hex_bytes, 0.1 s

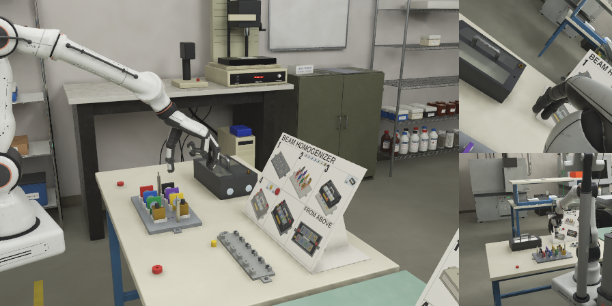R -129 453 1380, -3 100 -2, 93 3 36, 110, tips 21 3 177, 33 135 178, 9 134 178, -14 57 94, -31 55 84. Camera 625, 0 29 96, 100 0 0

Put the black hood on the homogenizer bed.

8E98D97DB7E97FD7E65A580082D7FE7FB7CD7FD7FF7D2800800800800800800800
